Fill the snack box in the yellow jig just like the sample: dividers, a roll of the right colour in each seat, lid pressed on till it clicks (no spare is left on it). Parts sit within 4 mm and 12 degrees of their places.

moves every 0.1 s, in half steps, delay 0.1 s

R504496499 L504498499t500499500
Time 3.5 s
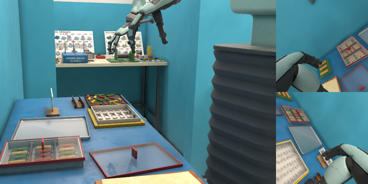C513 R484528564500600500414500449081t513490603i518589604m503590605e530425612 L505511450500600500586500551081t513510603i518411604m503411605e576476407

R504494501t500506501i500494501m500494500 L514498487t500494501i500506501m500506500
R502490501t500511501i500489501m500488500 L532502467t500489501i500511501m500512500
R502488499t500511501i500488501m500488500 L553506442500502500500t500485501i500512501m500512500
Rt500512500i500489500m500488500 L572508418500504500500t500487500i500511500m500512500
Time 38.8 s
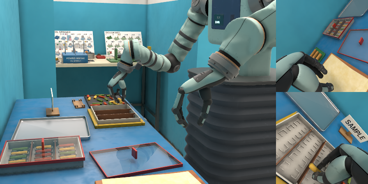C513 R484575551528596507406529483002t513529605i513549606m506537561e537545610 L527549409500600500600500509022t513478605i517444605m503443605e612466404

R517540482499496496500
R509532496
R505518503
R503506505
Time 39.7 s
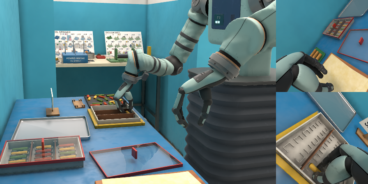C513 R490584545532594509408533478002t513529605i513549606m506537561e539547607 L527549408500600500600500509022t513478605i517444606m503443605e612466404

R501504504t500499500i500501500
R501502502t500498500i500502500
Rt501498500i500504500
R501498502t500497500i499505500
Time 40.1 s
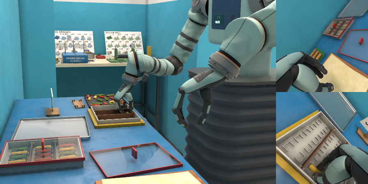C513 R490585545532595509408533478003t512527605i513549605m506537561e539547608 L527549408500600500600500509022t513478605i517444605m503443605e612466404

R499494502i499506501
R498490499t500496500i499507501
R498484499
R496476501t500499500i500501500
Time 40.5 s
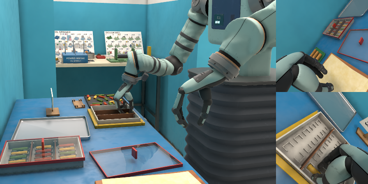C513 R489584545532594509408533478008t513525605i513554606m506537561e539547607 L527549408500600500600500509022t513478605i517444606m503443605e612466404

R496464507
R495454519499500502500t500501500i500498500m500500501
R485460556499498504500
R477474593496494507500
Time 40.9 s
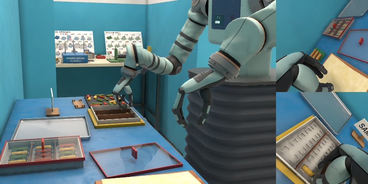C513 R488577547531595508408532478010t513524605i513555606m506536561e538546608 L527549408500600500600500509022t513478605i517444606m503443605e612466404

R472486613495488511500m500500501
R470494618494486515500
R470498618493486517500
R470498618493484517500
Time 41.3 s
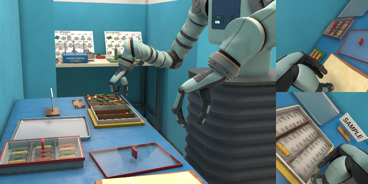C513 R482574569523597507408524470009t513524605i513554606m506536562e543541627 L527549409500600500600500509022t513478605i517444606m503443605e612466404

R470498618493484517500
R470498618493484519500
R471504616493484519500
R473512611493486517500e533470538
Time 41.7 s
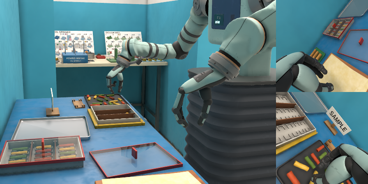C513 R475574595509600503410510458009t513524605i513554606m506536562e552531645 L527549409500600500600500509022t513478605i517444605m503443605e612466404

R481532580495490511500e522492512
R490548545
R495538517499498502500
R499520502
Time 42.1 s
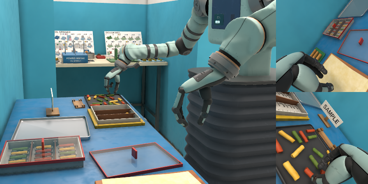C513 R470581613501600500413501451009t513524605i513554606m506536562e557528650 L527549409500600500600500509022t513478605i517444606m503443605e612466404

R502506499
hold
hold
hold
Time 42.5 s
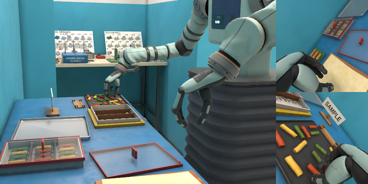C513 R470584613501600500413500450009t513524605i513554606m506536562e557529649 L527549409500600500600500509022t513478605i517444605m503443605e612466404

R502504501
R501510498
R501506498
R502500501499500502500
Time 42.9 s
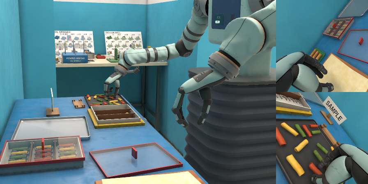C513 R469586613501600500413500450009t513524605i513554606m506536562e557530648 L527549409500600500600500509022t513478605i517444605m503443605e612466404

hold
hold
Rt500504500i501496500
Rt500506500i501493500
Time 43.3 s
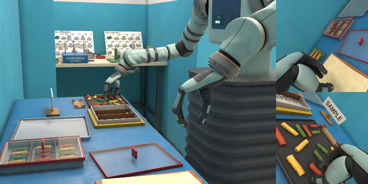C513 R470586613500600499413499450009t513524605i513554606m506536562e557530648 L527549409500600500600500509022t513478605i517444605m503443605e612466404

R502500501
Rt500506500i501492500
Rt500502499i500496498
Rm500500499
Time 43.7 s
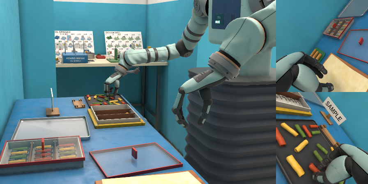C513 R469586613500600499413499450002t513529605i513550607m506536562e557530648 L527549409500600500600500509022t513478605i517444605m503443605e612466404

hold
R501498502i500497499
R501494502
R500490500
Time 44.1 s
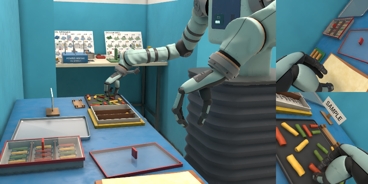C513 R470586613500600500413500450002t513528604i513549605m506536561e557530648 L527549409500600500600500509022t513478605i517444606m503443605e612466404

R500484500
R502466501
R504450493501502498500
R514450456503504495500
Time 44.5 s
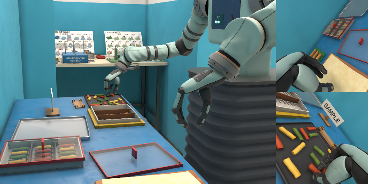C513 R470581613500600500413500451002t512528604i513548605m506536561e557528649 L527549409500600500600500509022t513478605i517444606m503443605e612466404

R525460414504506493500e486516482
R531476390505510489500e477534461
R534492381506512487500e466542448
R535498377506514485500e460546433
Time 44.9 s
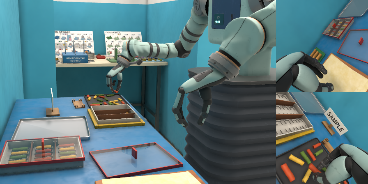C513 R475574594507600503410508456002t512528604i513548605m506536561e554531646 L527549409500600500600500509022t513478605i517444605m503443605e612466404

R535498377504514485500e459546423
R535496377504512486500e458542410
R537496377506512485500
R537496377506514485500
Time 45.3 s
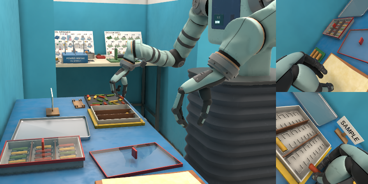C513 R483574566518598506408519466002t512528604i513548605m506536561e545541629 L527549409500600500600500509022t513478605i517444605m503443605e612466404

R537498377506514485500
R536502381506512487500
R533508391505510489500
R525526422
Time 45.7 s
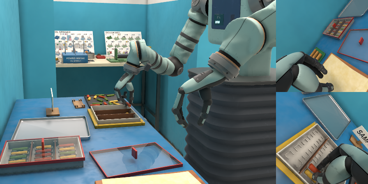C513 R491575539529595509408530476002t512528604i513548605m506536561e539547604 L527549408500600500600500509022t513478605i517444605m503443605e612466404

R516540457499502498500e489496478
R508536486e488494505
R504526501498500499500e495498509
R503514505
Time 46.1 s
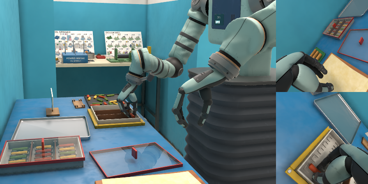C513 R494583530531595509408533479002t512528604i513548605m506536561e538547595 L527549408500600500600500509022t513478605i517444606m503443605e612466404

hold
hold
hold
hold
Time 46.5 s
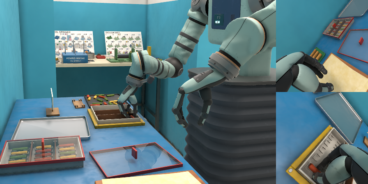C513 R494584530531595509408533478002t512528604i513548605m506536561e538548596 L527549408500600500600500509022t513478605i517444605m503443605e612466404

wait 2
R501496504
hold
R501498502
hold
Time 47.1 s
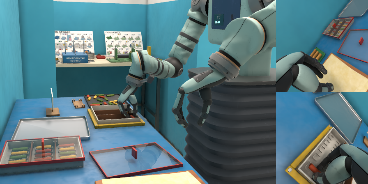C513 R494584530531595509408533478002t512528604i513548605m506536561e538548596 L527549408500600500600500509022t513478605i517444605m503443605e612466404

hold
R501502502502502501500t500501500i500499500
R502508501502504501500t500499500i500499500
R502506501i500501500
Rt500498500i500502500
